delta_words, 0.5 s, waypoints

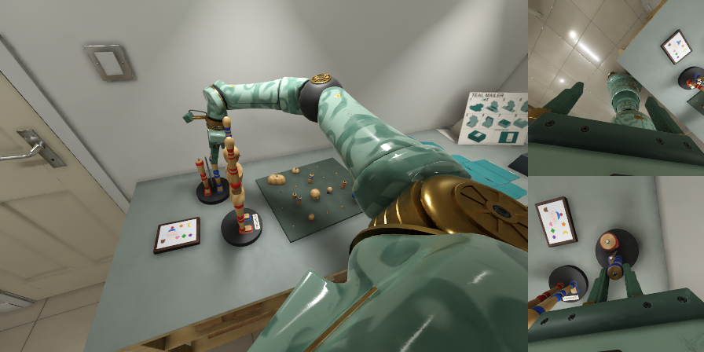R -178 384 517, -23 97 -7, -28 0 96, 26. L -383 171 11, 0 100 0, 70 0 72, 110. Base. Head -46 42. Camera 551, 0 67 74, 100 0 0

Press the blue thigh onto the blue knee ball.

R left 1 down 18 near 1 tipaway 0 close 26 L right 1
